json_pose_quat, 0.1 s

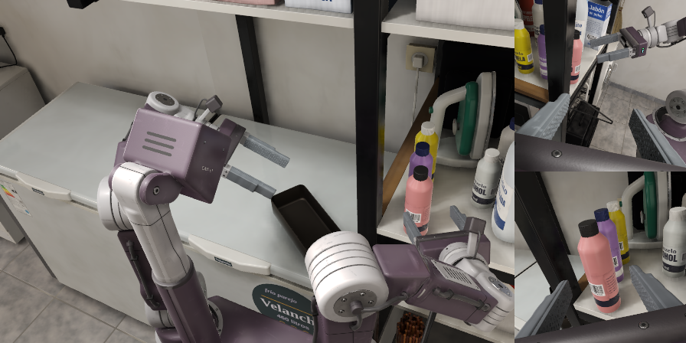R 395 -211 1323, 80 50 -32, 53 -85 1, 79. L 315 80 1406, 15 -86 -50, -98 -17 1, 81. Camera -311 -342 2102, 60 44 -67, 48 -86 -14
{"right": {"position": [0.395, -0.211, 1.323], "rotation": [0.159, -0.779, -0.226, -0.563], "gripper": 0.079}, "left": {"position": [0.315, 0.080, 1.406], "rotation": [0.325, 0.664, -0.555, 0.382], "gripper": 0.081}}

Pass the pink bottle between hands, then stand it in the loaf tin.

{"right": {"position": [0.395, -0.211, 1.301]}, "left": {"position": [0.315, 0.080, 1.386]}}
